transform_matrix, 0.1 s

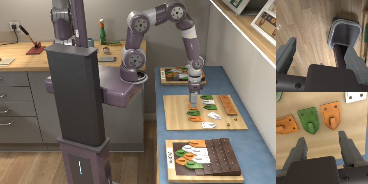R 215 -446 96, -2 0 -100, -94 -34 1, 62. L 365 378 263, 0 0 -100, 0 -100 0, 94. Base. Camera -1066 -698 849, 81 35 -47, 39 -92 -3
right matrix: 0.335 -0.942 -0.015 0.215 -0.942 -0.335 -0.001 -0.446 -0.004 0.015 -1.000 0.096; gripper: 0.062
left matrix: 1.000 -0.001 0.002 0.365 -0.001 -1.000 0.000 0.378 0.002 0.000 -1.000 0.263; gripper: 0.094
base: 0.000 0.000 0.000

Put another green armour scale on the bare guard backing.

right matrix: 0.336 -0.942 -0.003 0.243 -0.942 -0.336 0.004 -0.437 -0.005 0.002 -1.000 0.077
left matrix: 1.000 -0.001 0.002 0.365 -0.001 -1.000 -0.001 0.378 0.002 0.001 -1.000 0.263
base: 0.000 0.000 0.001
